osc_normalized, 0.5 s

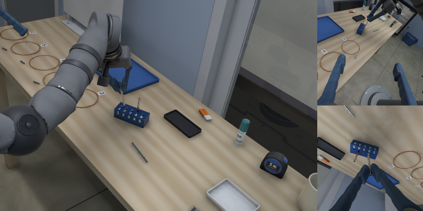R 689 84 144, 33 28 -90, -90 39 -20, 4. L 400 311 220, 54 -62 -57, -63 -75 21, 124. Camera 368 -788 770, 38 71 -59, 92 -38 13

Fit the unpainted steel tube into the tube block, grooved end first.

[0.103, 0.119, 0.015, 0.099, 0.283, -0.373, 0.99, 0.000, 0.000, 0.000, 0.000, 0.000, 0.000, -1.00]
